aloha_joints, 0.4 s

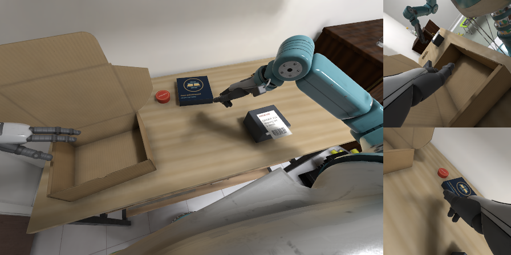R joints 12 60 1 136 63 -91 37, 370 -300 140, -24 11 -96, 97 11 -23, 0, tips 64 96 80, 24 81 105, 5 84 111. L joints 55 53 -37 93 97 -84 -70, 493 271 145, 17 -1 -99, 10 100 0, 37, tips 68 -90 84, 26 -138 103, 4 -146 109. Torso joints 291. Base. Camera 138 -30 534, 50 -24 -83, -42 -91 0
[0.965, 0.921, -0.653, 1.632, 1.694, -1.471, -1.226, 0.38, 0.068, -0.090, 0.084, 0.026, -0.138, 0.103, 0.004, -0.146, 0.109, 0.214, 1.045, 0.014, 2.369, 1.100, -1.595, 0.653, 0.00, 0.064, 0.096, 0.080, 0.024, 0.081, 0.105, 0.005, 0.084, 0.111, 0.291, 0.000, 0.000, 0.000]

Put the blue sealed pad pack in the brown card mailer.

[0.965, 0.920, -0.654, 1.630, 1.694, -1.472, -1.227, 0.30, 0.056, -0.104, 0.075, 0.027, -0.144, 0.097, 0.004, -0.153, 0.102, 0.253, 1.028, -0.034, 2.347, 1.049, -1.590, 0.667, 0.00, 0.063, 0.096, 0.080, 0.024, 0.081, 0.105, 0.005, 0.084, 0.111, 0.291, 0.000, 0.000, 0.000]
